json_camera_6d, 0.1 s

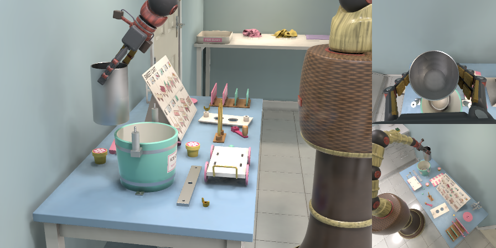R -233 -144 1378, -61 72 33, 12 -32 94, 109. Base. Camera 662, 0 -95 -33
{"arm": {"position": [-0.233, -0.144, 1.378], "rotation": [-0.781, -0.615, -0.110, 0.124, -0.324, 0.938], "gripper": 0.109}, "base": [0.000, 0.000, 0.000]}

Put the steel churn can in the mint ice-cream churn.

{"arm": {"position": [-0.178, -0.151, 1.383], "rotation": [-0.783, -0.613, -0.109, 0.125, -0.327, 0.937], "gripper": 0.100}, "base": [0.000, 0.000, 0.000]}
